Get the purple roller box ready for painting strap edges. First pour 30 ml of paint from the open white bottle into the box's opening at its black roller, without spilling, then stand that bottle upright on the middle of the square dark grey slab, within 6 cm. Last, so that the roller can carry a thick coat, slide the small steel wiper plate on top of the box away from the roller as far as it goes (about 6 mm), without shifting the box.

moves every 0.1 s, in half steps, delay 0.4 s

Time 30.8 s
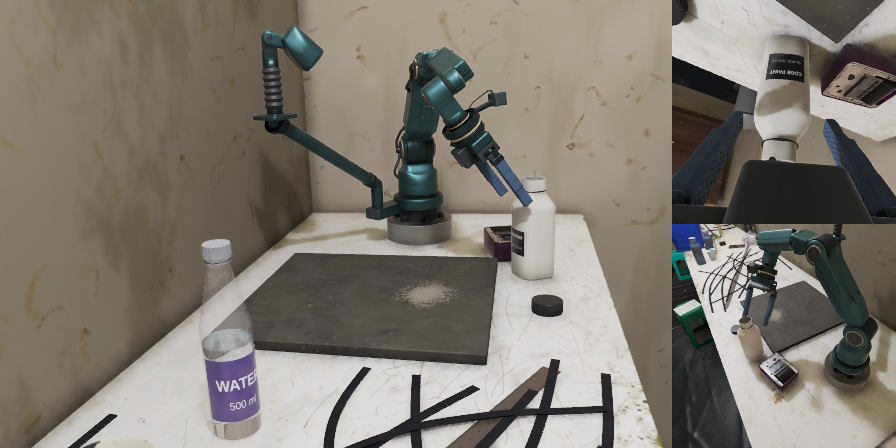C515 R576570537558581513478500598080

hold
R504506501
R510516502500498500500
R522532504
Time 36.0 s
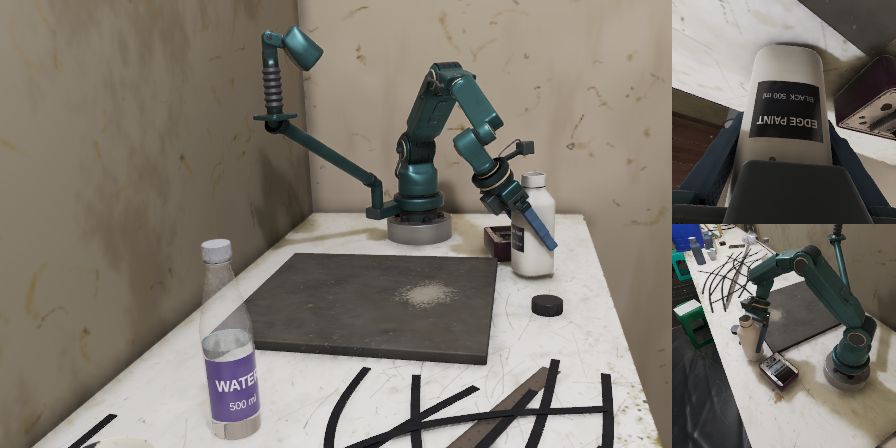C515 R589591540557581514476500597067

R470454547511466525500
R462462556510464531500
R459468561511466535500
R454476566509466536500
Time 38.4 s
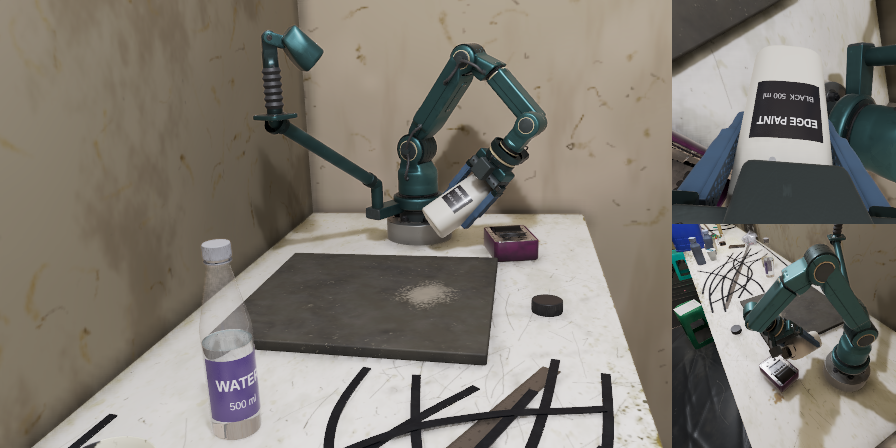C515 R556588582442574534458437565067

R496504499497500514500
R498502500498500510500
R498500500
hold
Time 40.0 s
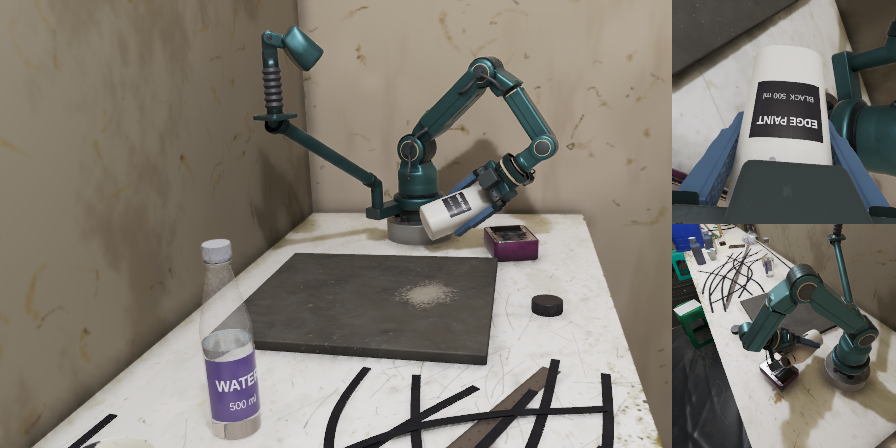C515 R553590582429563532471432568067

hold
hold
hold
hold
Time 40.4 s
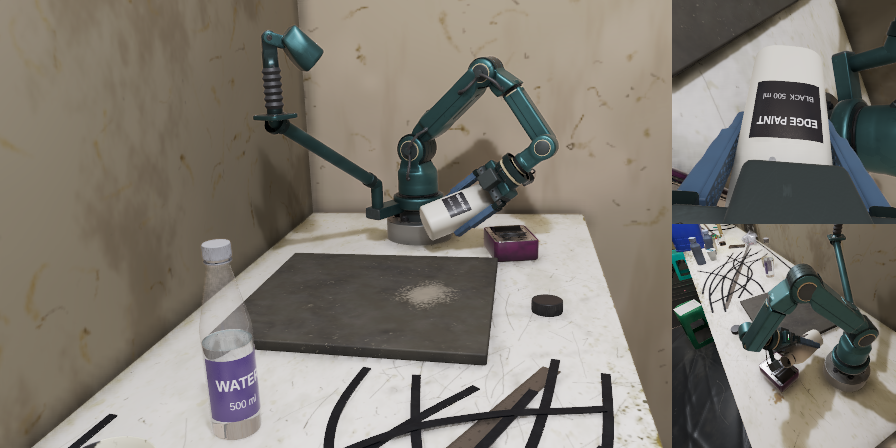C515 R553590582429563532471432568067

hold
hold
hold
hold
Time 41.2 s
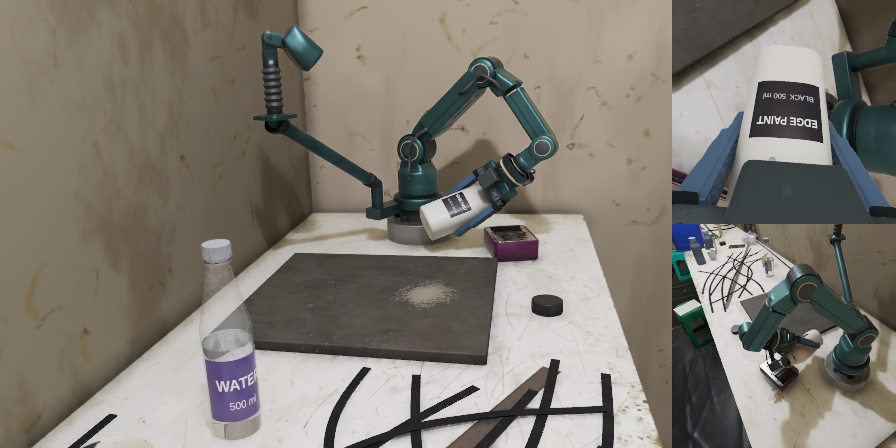C515 R553590582429563532471432568067

hold
hold
hold
hold
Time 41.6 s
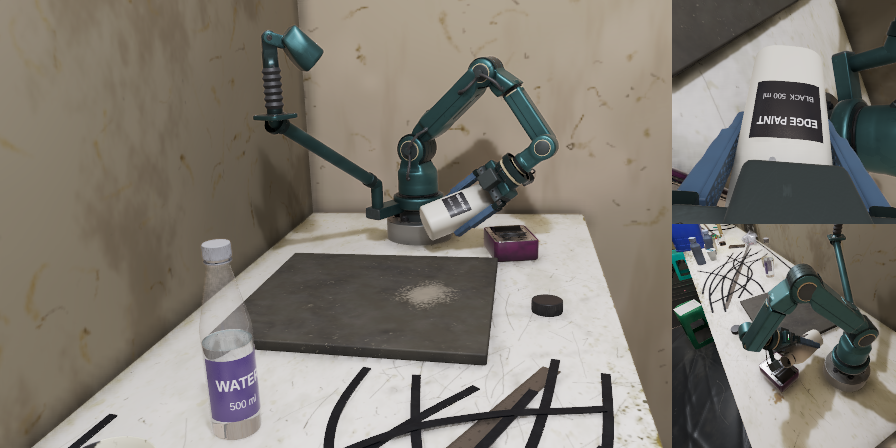C515 R553590582429563532471432568067

hold
hold
hold
hold
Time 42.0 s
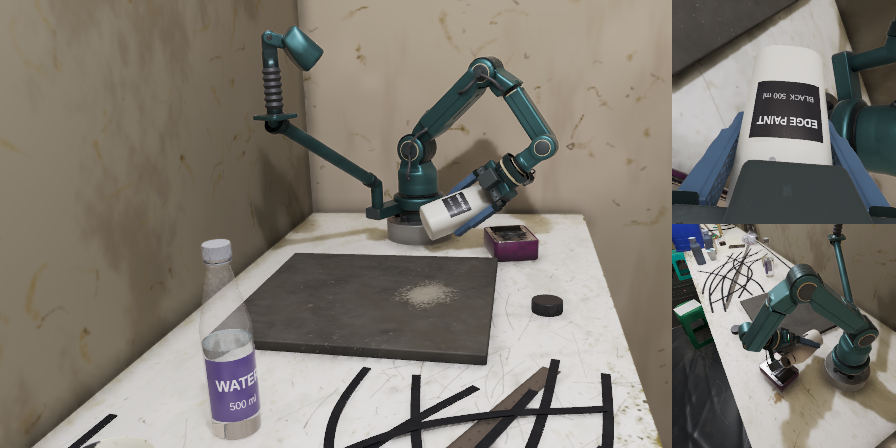C515 R553590582429563532471432568067

hold
hold
hold
hold
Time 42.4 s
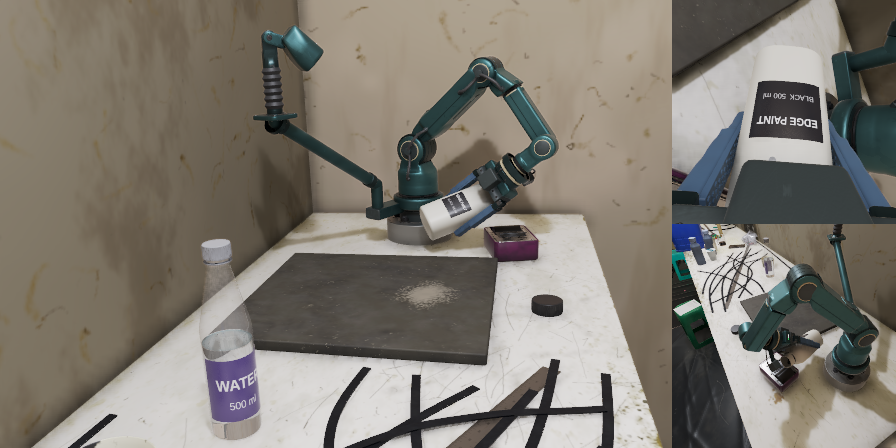C515 R553590582429563532471432568067

hold
hold
hold
hold
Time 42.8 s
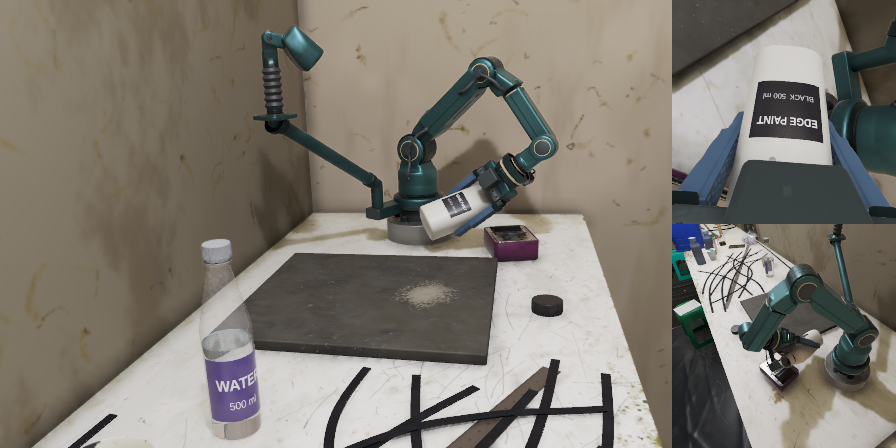C515 R553590582429563532471432568067

hold
hold
hold
hold
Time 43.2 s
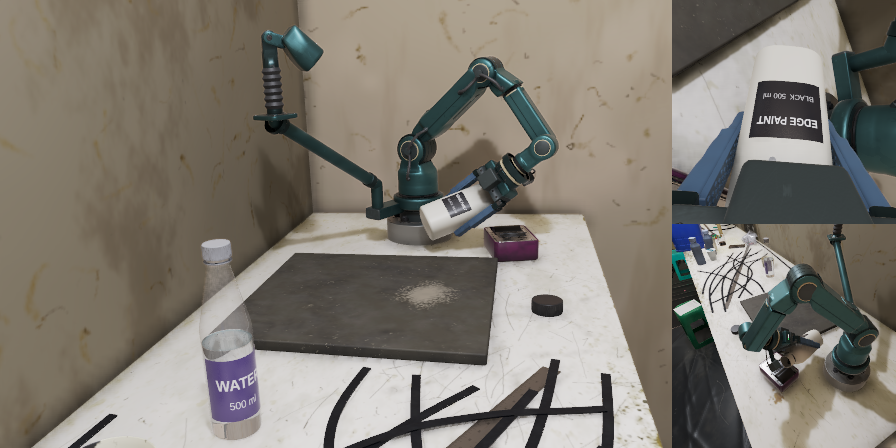C515 R553590582429563532471432568067

hold
hold
hold
hold
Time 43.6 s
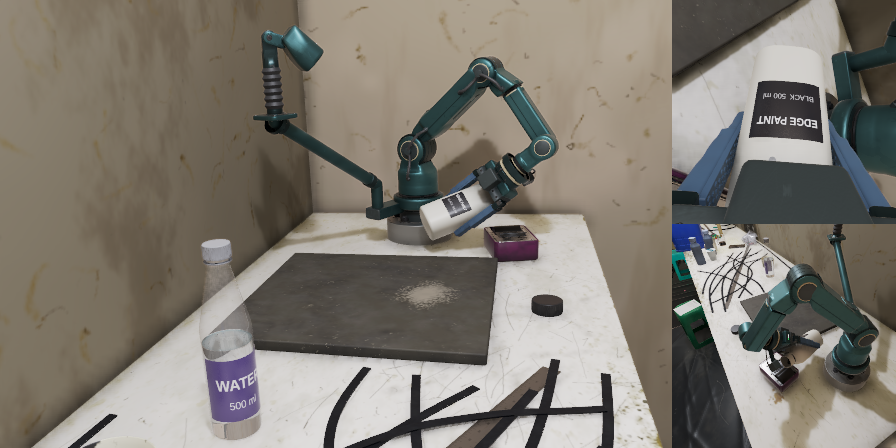C515 R553590582429563532471432568067

hold
hold
hold
hold
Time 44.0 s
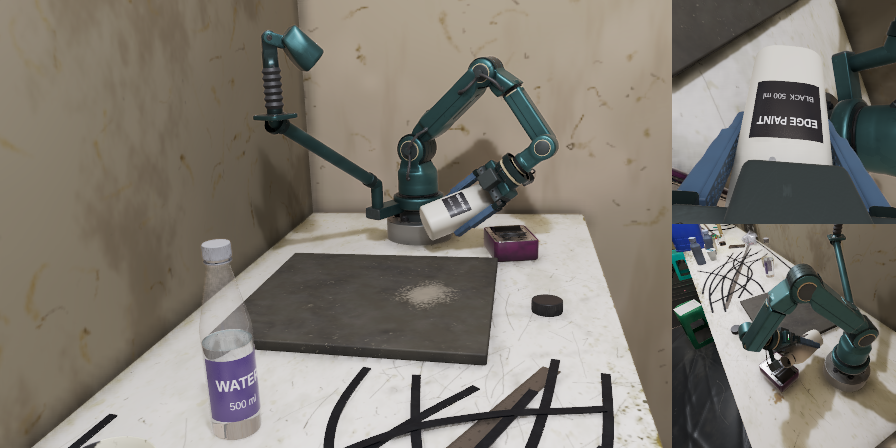C515 R553590582429563532471432568067

hold
hold
hold
hold
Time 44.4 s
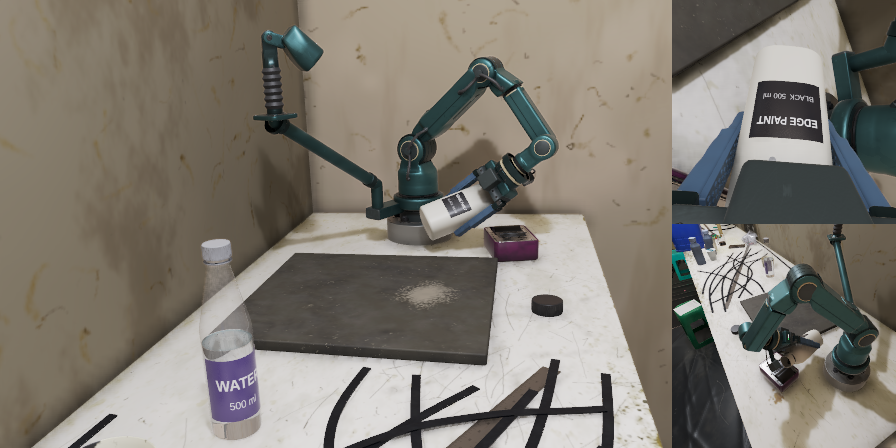C515 R553590582429563532471432568067

hold
hold
hold
hold
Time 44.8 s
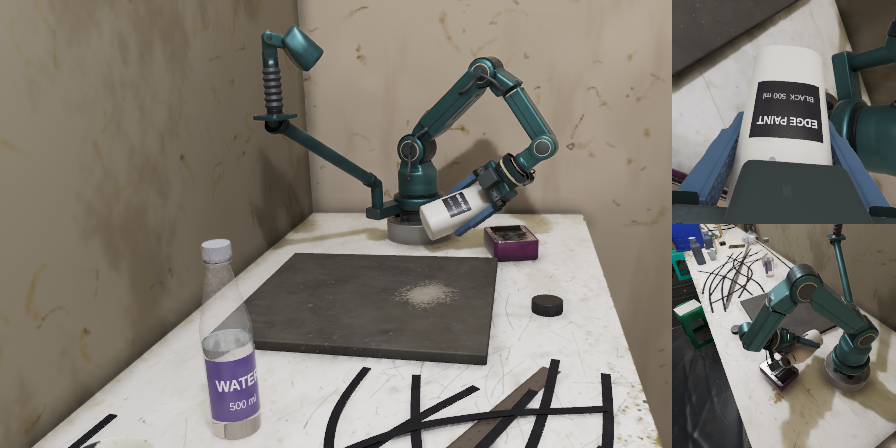C515 R553590582429563532471432568067

R500498500499500504500
R500498500501500506500
R498496500500500512500
R498492500499500514500
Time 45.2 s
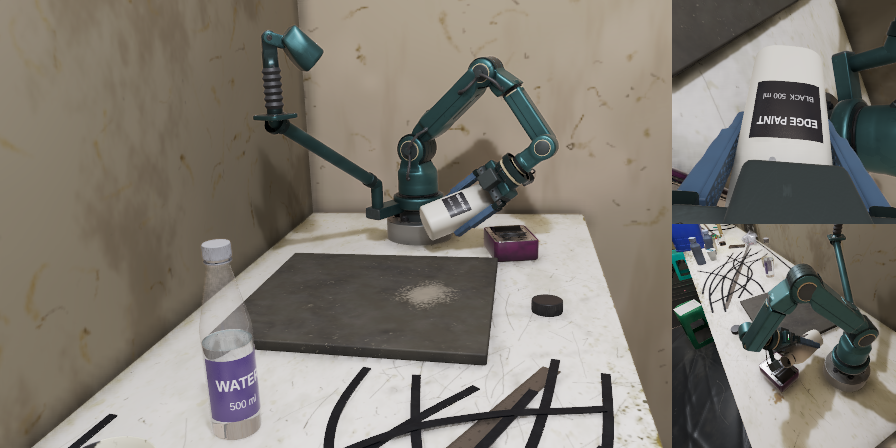C515 R553590582429563532471432568067

R498486500497500518500
R498482500497500518500
R498482500497500516500
R498486500498500512500
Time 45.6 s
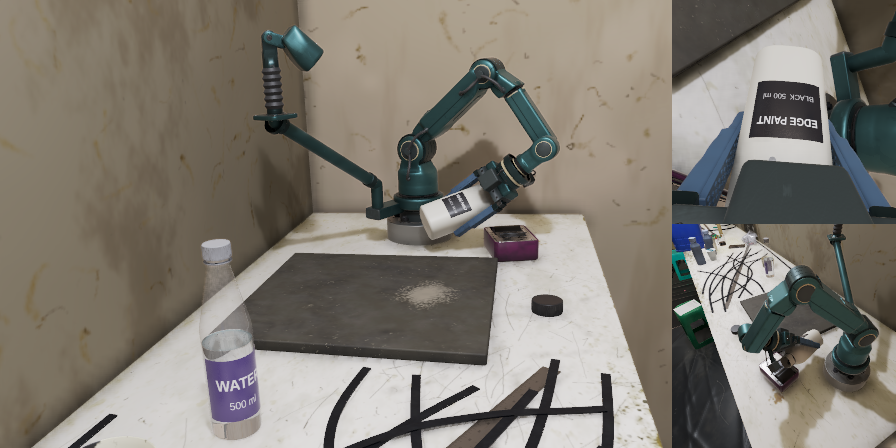C515 R553590582427560532473431568067

R500490500
R500494500
hold
hold
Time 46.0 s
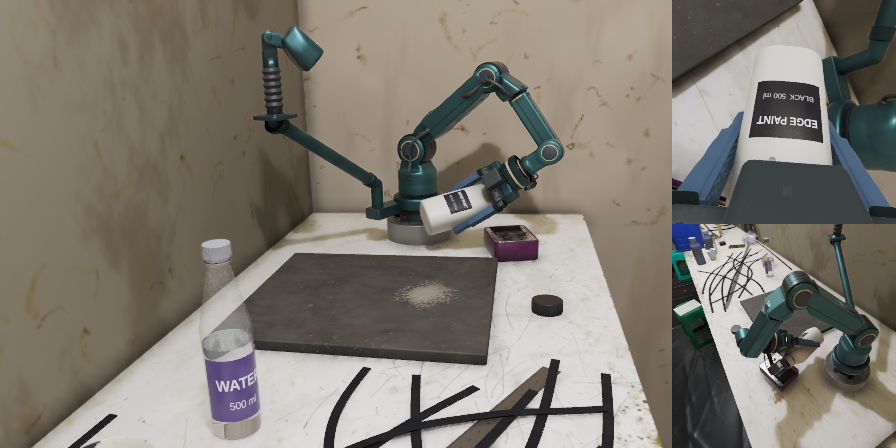C515 R553588582422554531479430569067

hold
hold
hold
hold
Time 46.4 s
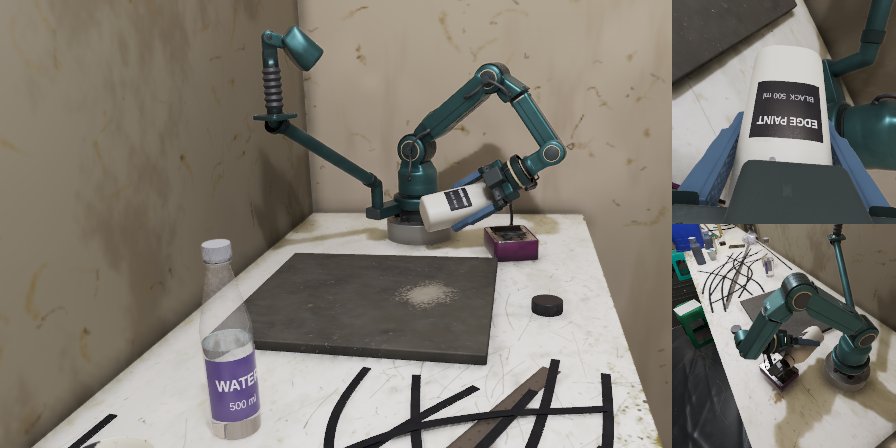C515 R553587582421552531481430569067

hold
hold
hold
hold
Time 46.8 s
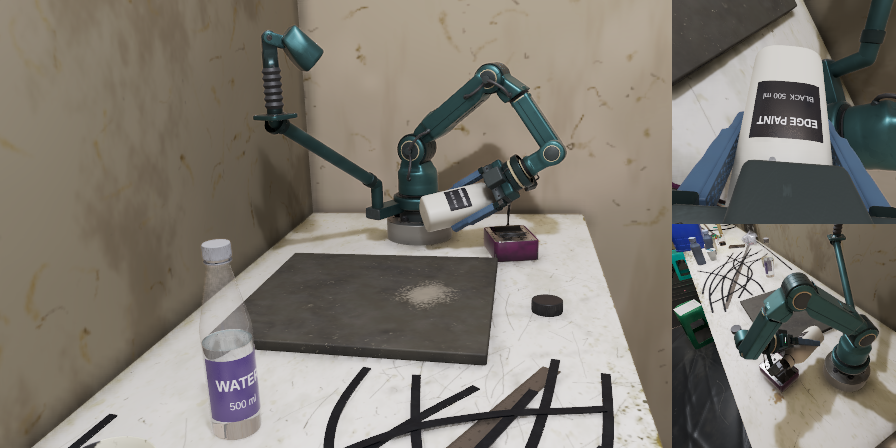C515 R553587582421552531481430569067

hold
hold
hold
hold
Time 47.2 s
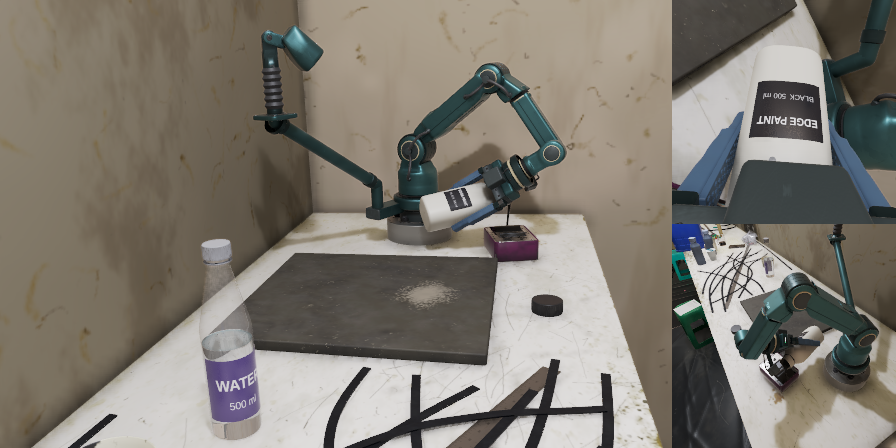C515 R553587582421552531481430569067

hold
hold
hold
hold
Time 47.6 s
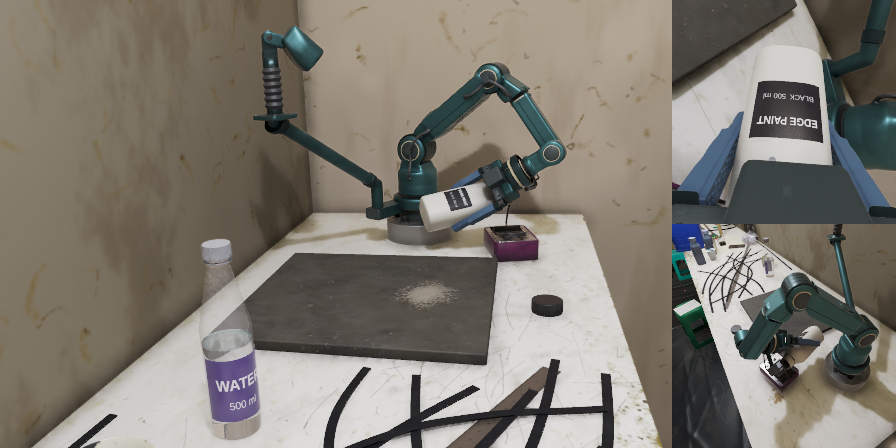C515 R553587582421552531481430569067

hold
hold
hold
hold
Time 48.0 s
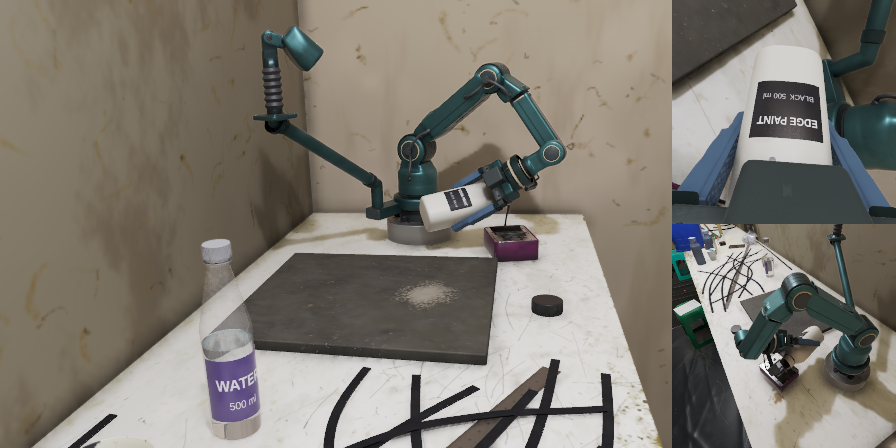C515 R553587582421552531481430569067

hold
hold
hold
hold
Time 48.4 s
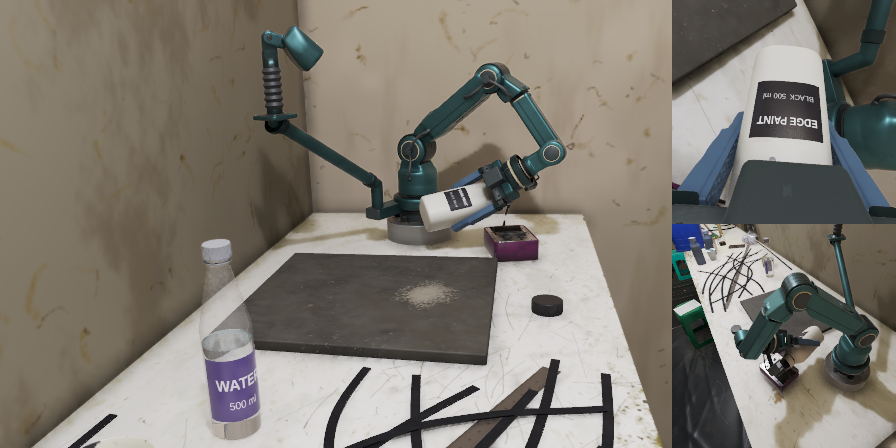C515 R553587582421552531481430569067

hold
hold
hold
hold
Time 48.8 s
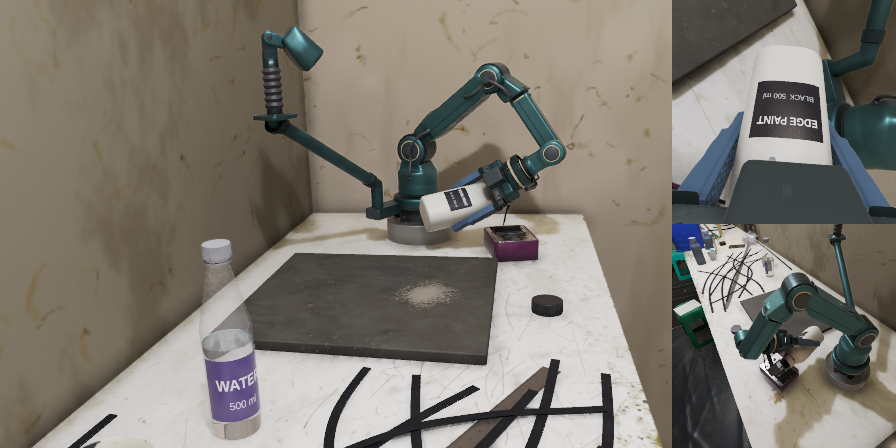C515 R553587582421552531481430569067

hold
hold
hold
hold
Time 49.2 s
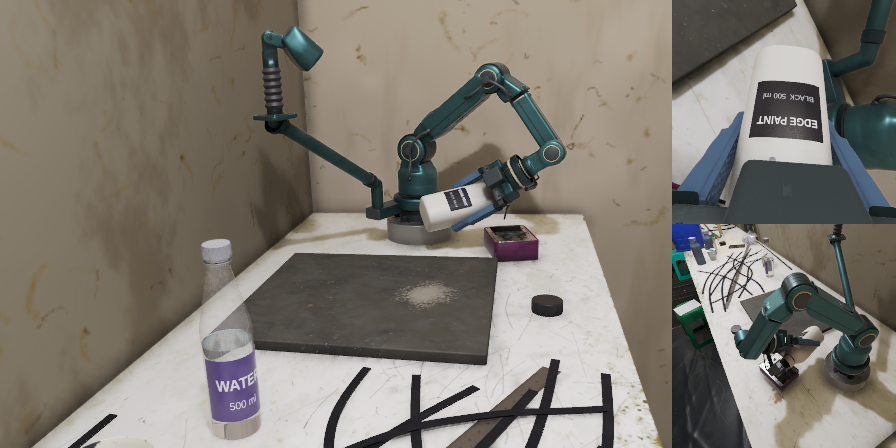C515 R553587582421552531481430569067

hold
hold
R500502500501500496500
R502508500502500492500
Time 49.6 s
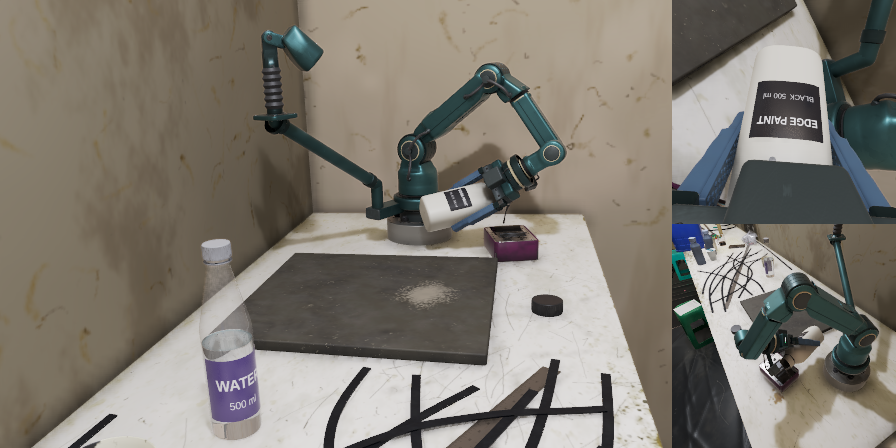C515 R553587582421552531481430569067

R504512501503500482500
R504514501505500476500
R506510501503500472500
R506504499503500474500
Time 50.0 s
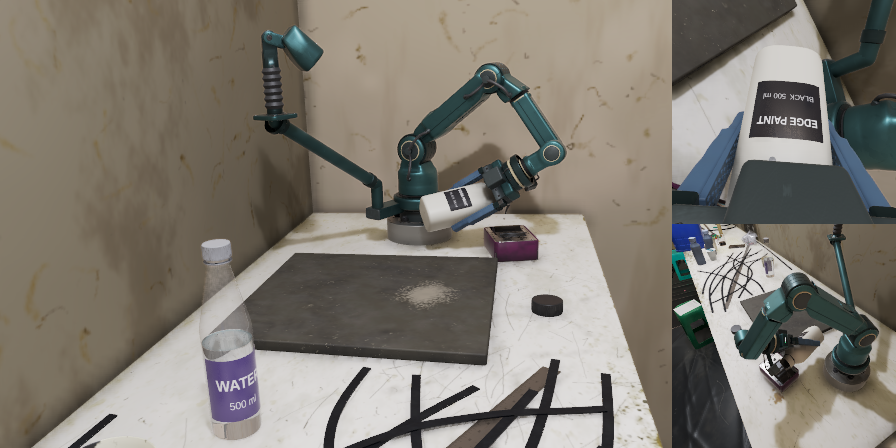C515 R553588582421553531480430569067

R506500499502500480500
R504496499503500484500
R504496501502500488500
R504494501502500488500
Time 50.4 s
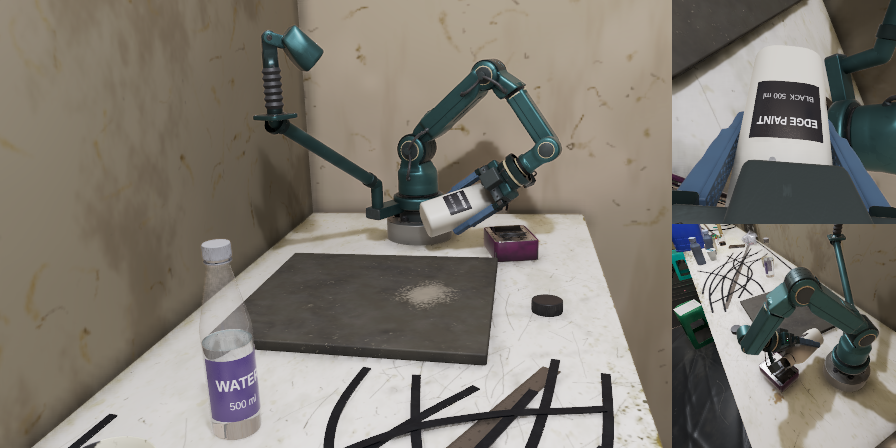C515 R553590582428561532472432568067

R506492501501500486500
R508490502502500480500
R510488502503500476500
R514486501503500472500
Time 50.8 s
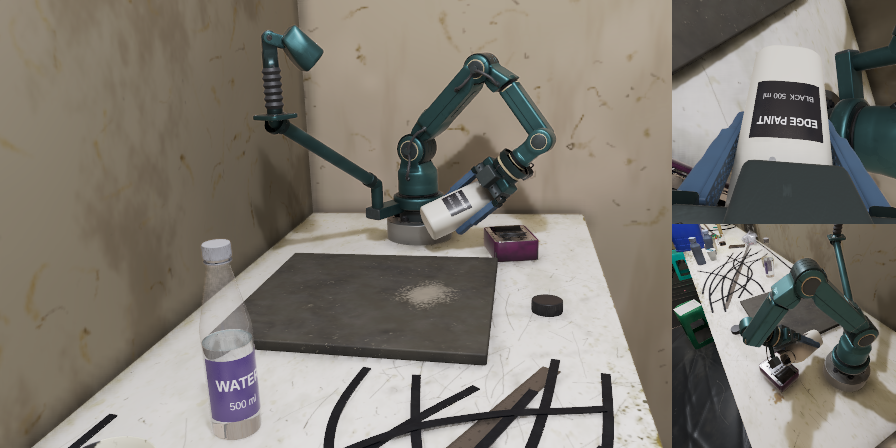C515 R554589582434567533466434567067

R516484501506500469500
R518480502507500467500
R516480499507496467500
R513478496504494468500
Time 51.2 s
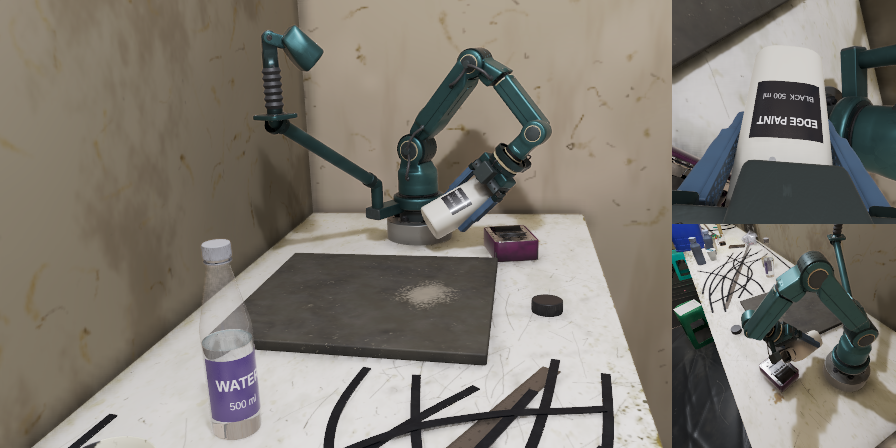C515 R555588582441573534459437566067

R503478486504486470500
R492476478506478471500
R480476467507468473500
R471476462507460475500
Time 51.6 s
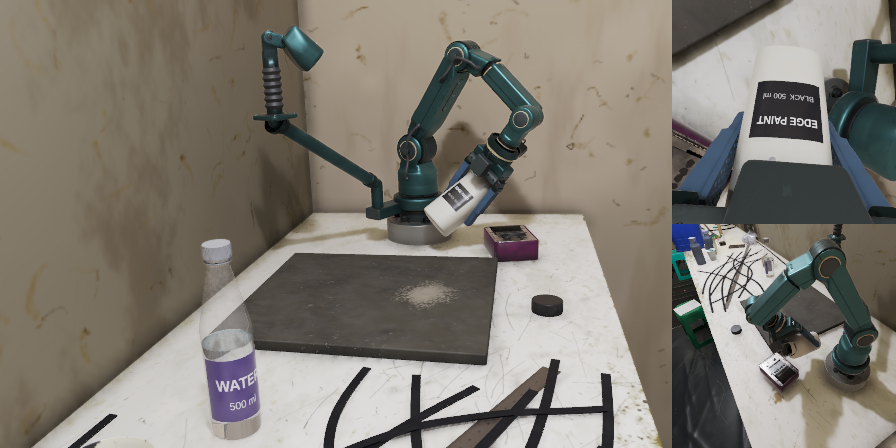C515 R558586582455582536448443564067

R468476457509456477500
R464476454509454477500
R464478454511452478500
R462480454512452480500
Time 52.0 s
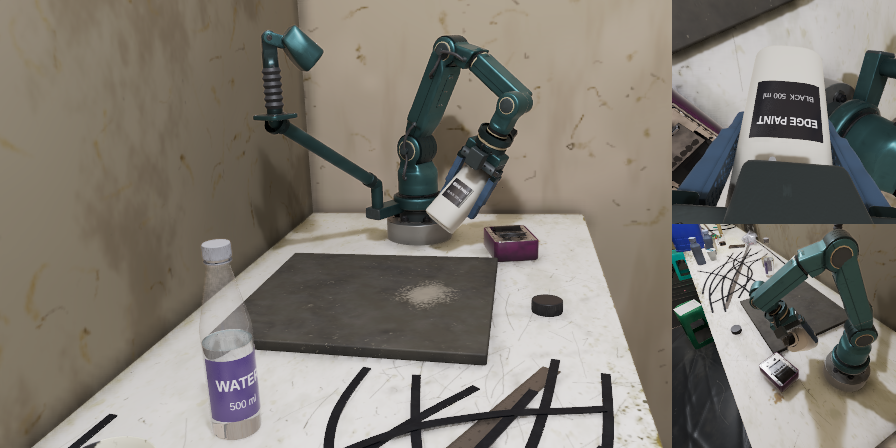C515 R557582579464587534433451555067

R462484456512452480500
R462486456514452482500
R460488455516452483500
R460490453515452485500
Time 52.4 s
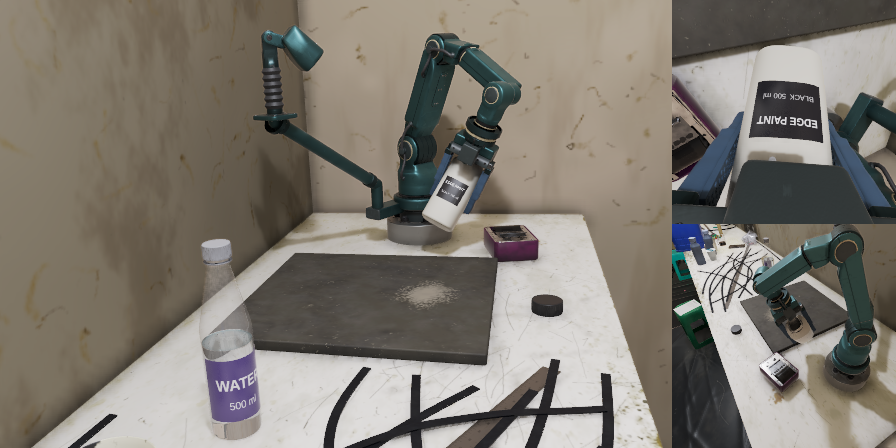C515 R551579572468590530416458535067

R460492453515452485500
R460492453517452487500
R460494455517450487500
R458496455518450489500
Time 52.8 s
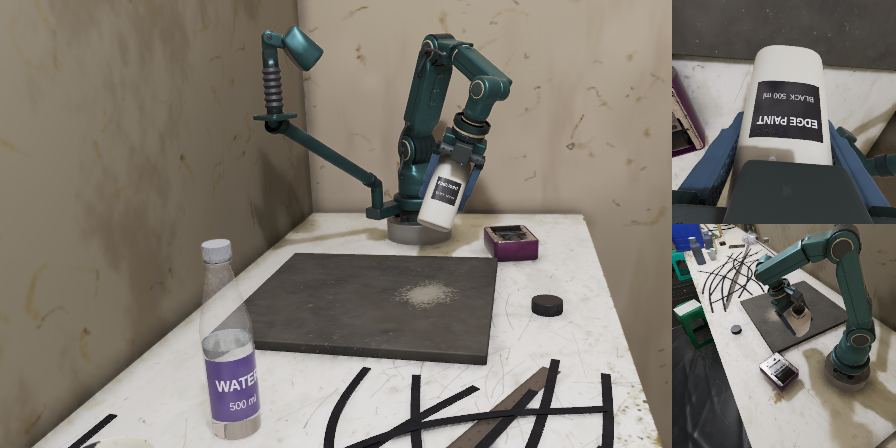C515 R546577565469591529407466509067

R458498455518450491500
R458498455518450491500
R456500453518450493500
R456502453518450493500
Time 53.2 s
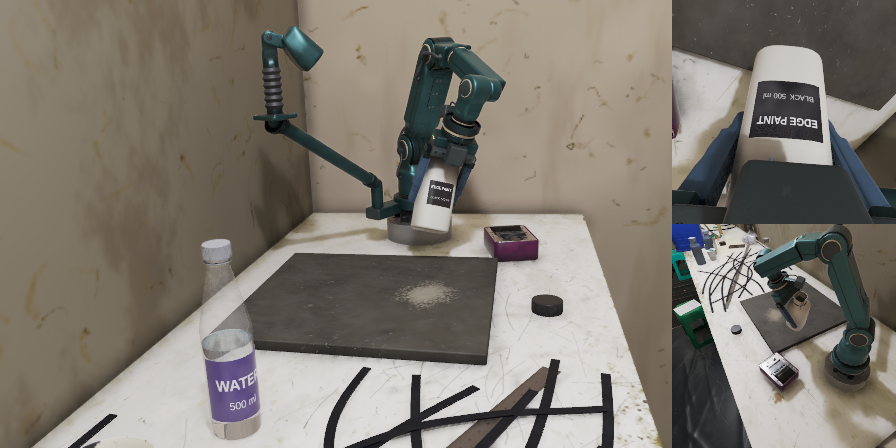C515 R540577558469590529405473483067

R456502453517450497500
R456504453517450497500
R457504451516450499500
R455506450516450499500
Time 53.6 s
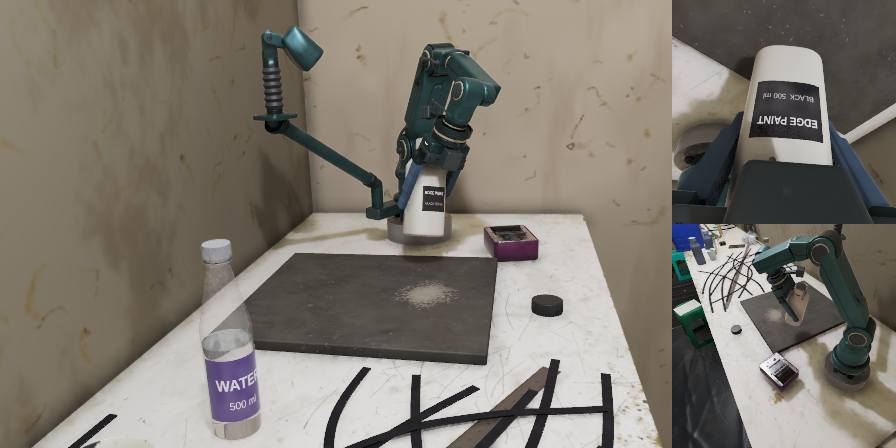C515 R533577552465589530412480456067

R455506450516448501500
R455508448514448501500
R453508448514448503500
R453508448512448502500
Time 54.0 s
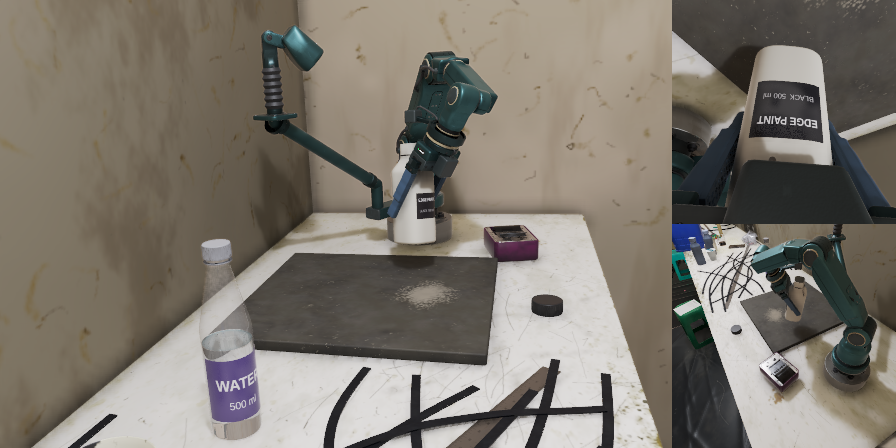C515 R526578544459587528426487434067

R453508448511448504500
R456510446511448504500
R456510444509448506500
R456510444507448505500
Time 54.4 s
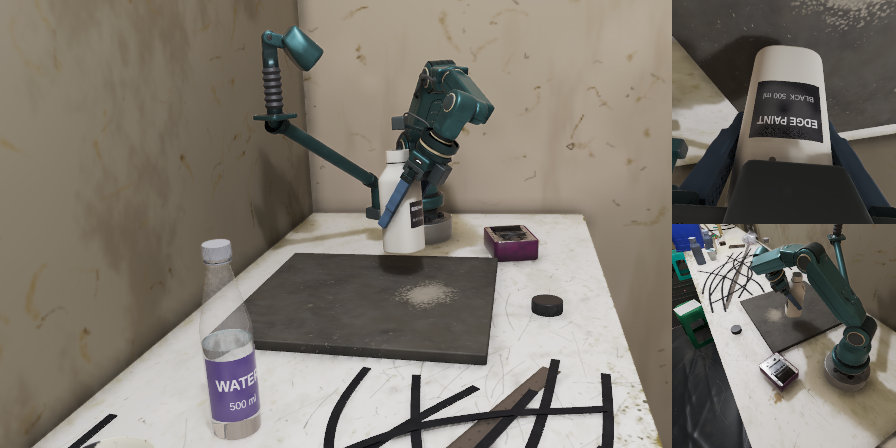C515 R519579537452585523447493415067

R456510444505448505500
R458512447505450503500
R464518454504456503500
R472524464504466503500
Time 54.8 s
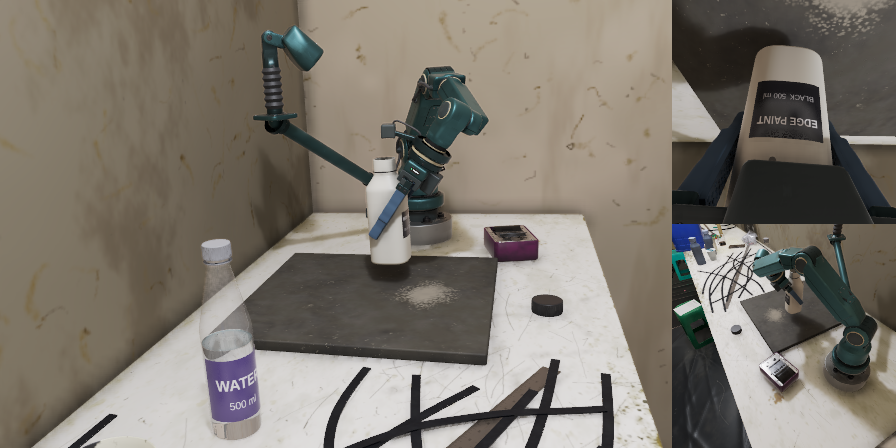C515 R512581529445582514472497404067

R482530476502478502500
R491534486500486500500
R495532493
R498526498
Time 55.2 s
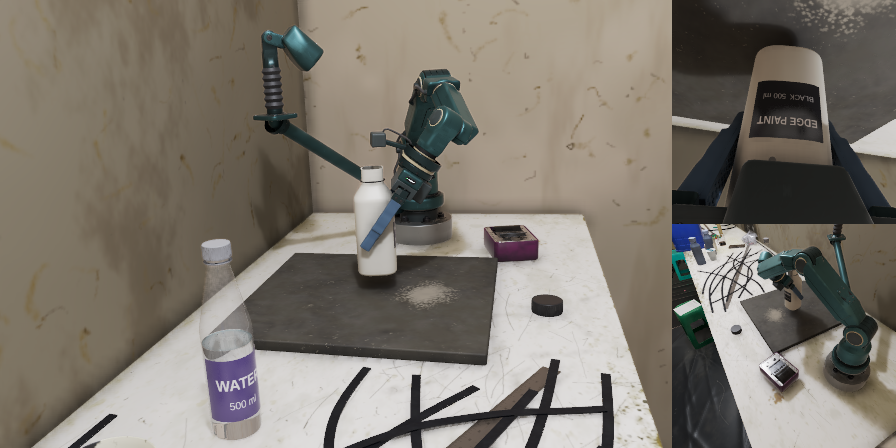C515 R506583521441581501497500400067

R500518500500500500500
R500510500
hold
hold
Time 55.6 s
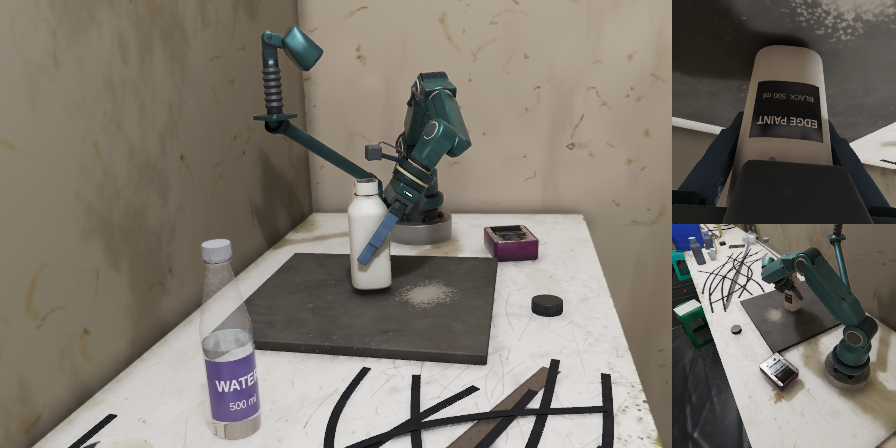C515 R504588518441581497505500400067

hold
hold
hold
hold
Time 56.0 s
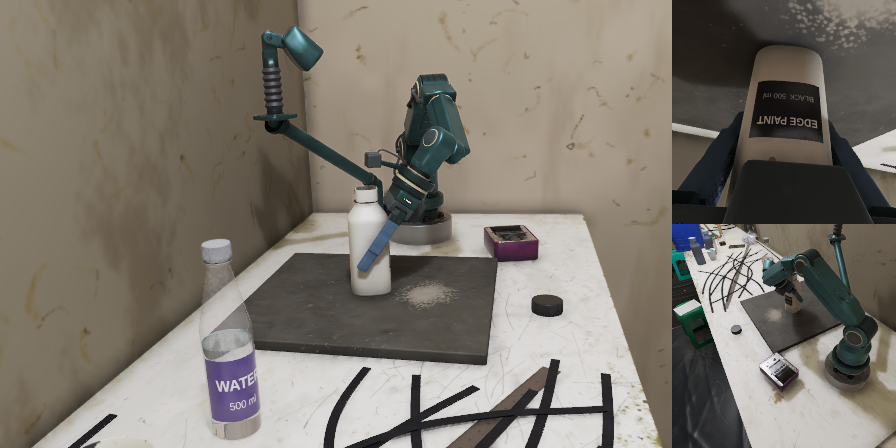C515 R504590518441581497505500400067

hold
hold
hold
hold
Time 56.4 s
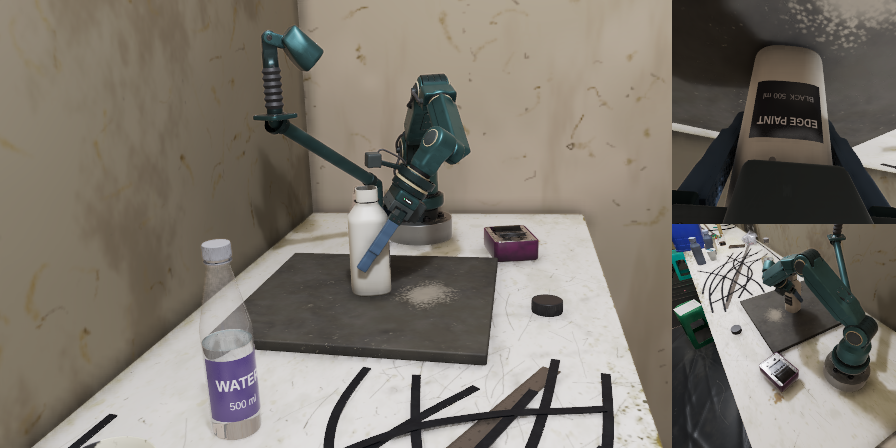C515 R504590518441581497505500400067

hold
hold
hold
hold
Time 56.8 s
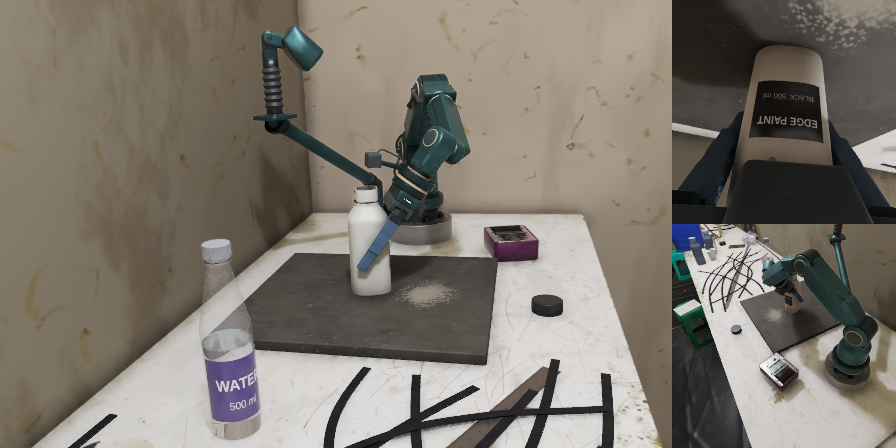C515 R504590518441581497505500400067

hold
hold
hold
hold
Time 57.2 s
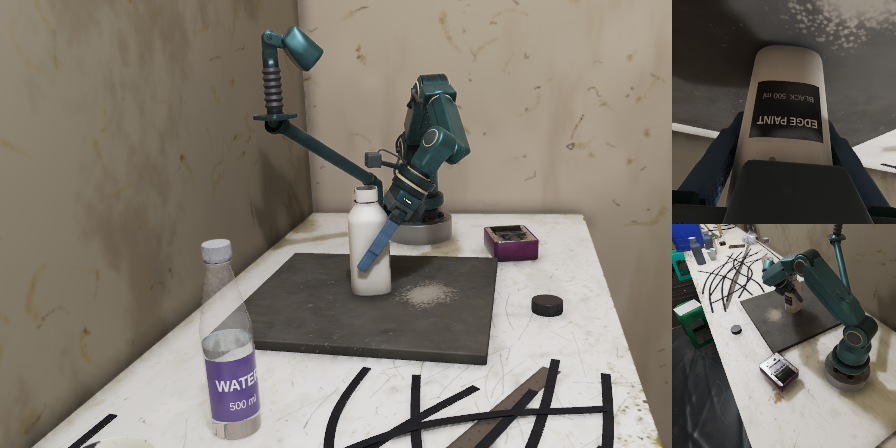C515 R504590518441581497505500400067

hold
hold
hold
hold
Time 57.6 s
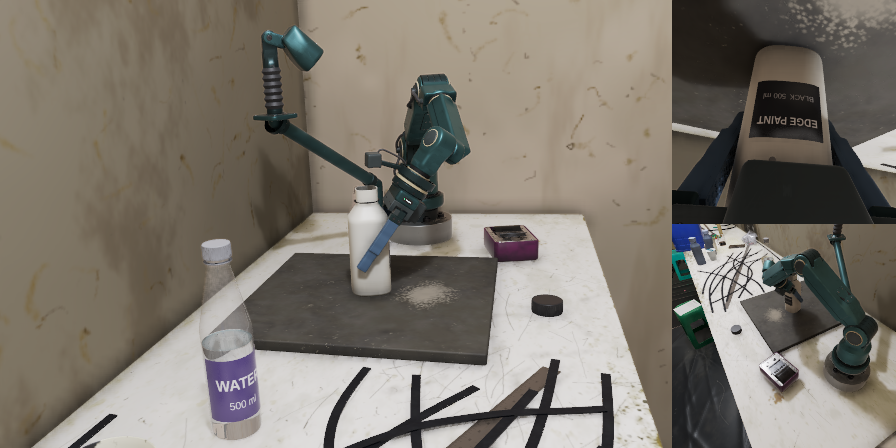C515 R504590518441581497505500400067

hold
hold
hold
hold
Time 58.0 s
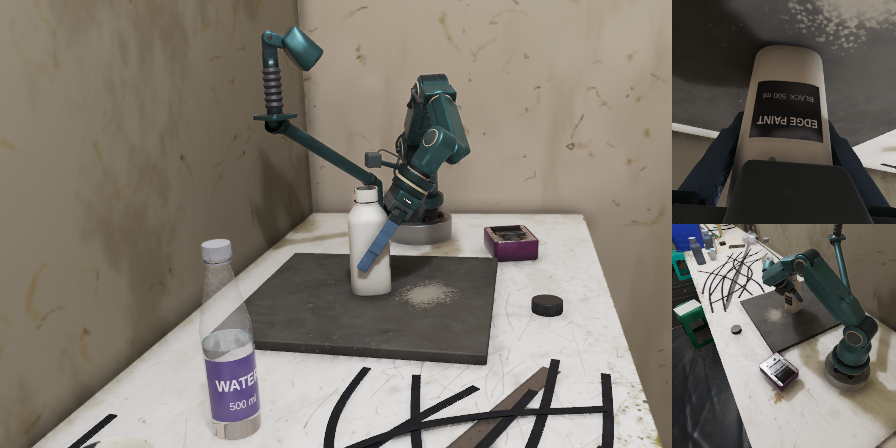C515 R504590518441581497505500400067

hold
hold
hold
hold
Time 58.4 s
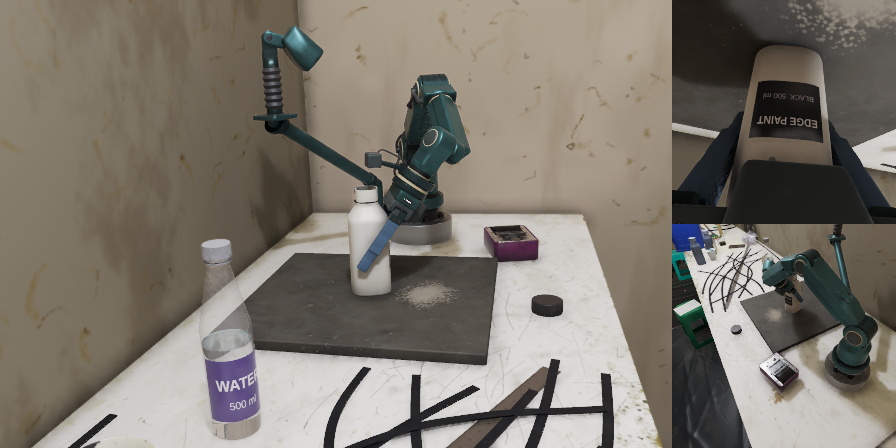C515 R504590518441581497505500400067

hold
hold
hold
hold
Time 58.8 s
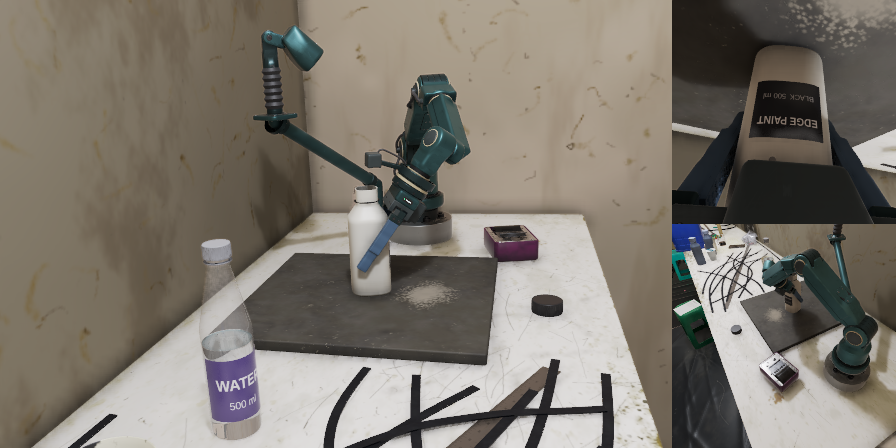C515 R504590518441581497505500400067

hold
hold
hold
hold
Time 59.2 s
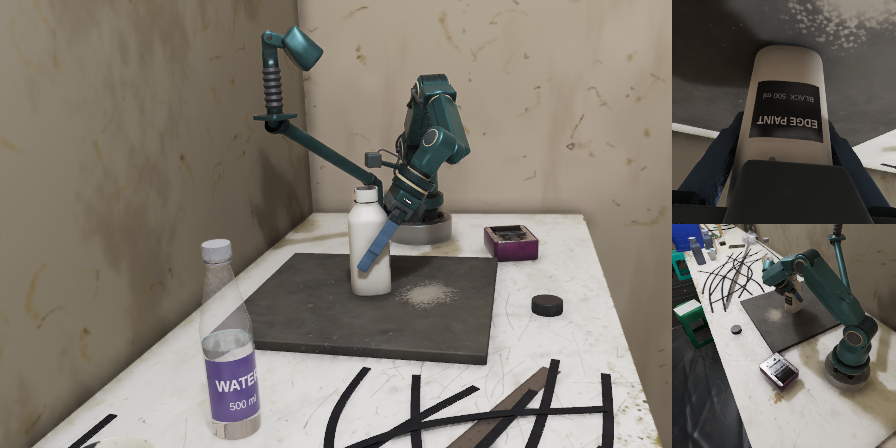C515 R504590518441581497505500400067

hold
hold
hold
hold
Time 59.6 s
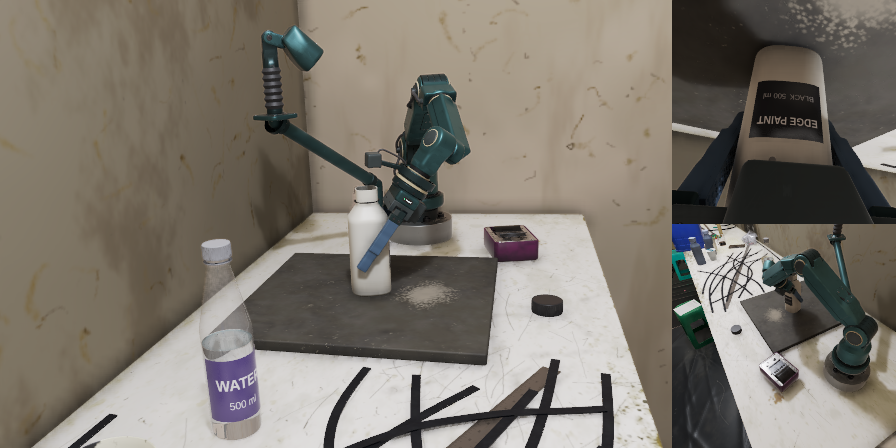C515 R504590518441581497505500400067

hold
hold
hold
hold
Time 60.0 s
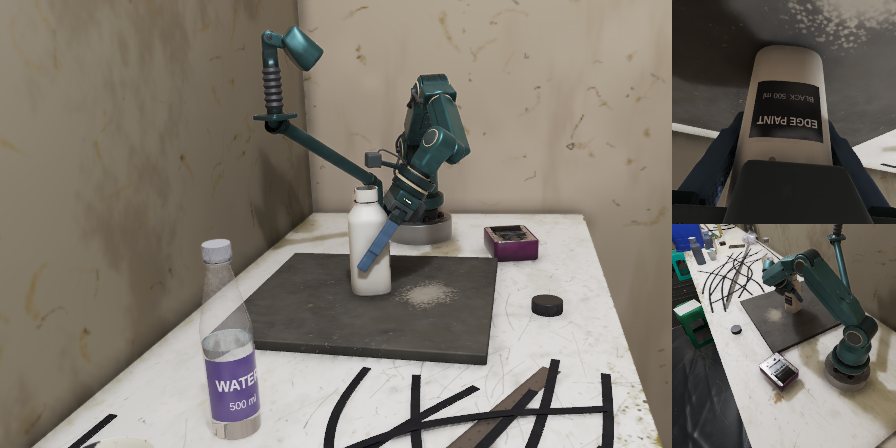C515 R504590518441581497505500400067

hold
hold
hold
hold
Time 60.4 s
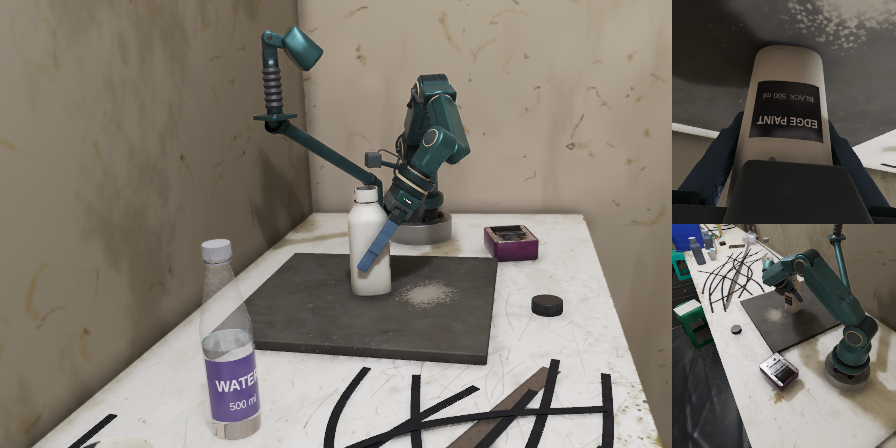C515 R504590518441581497505500400067

hold
hold
hold
hold
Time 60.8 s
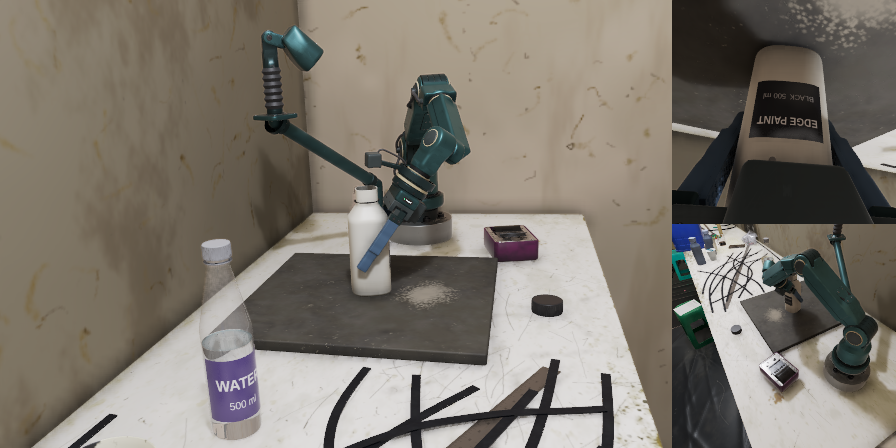C515 R504590518441581497505500400067

hold
hold
hold
hold
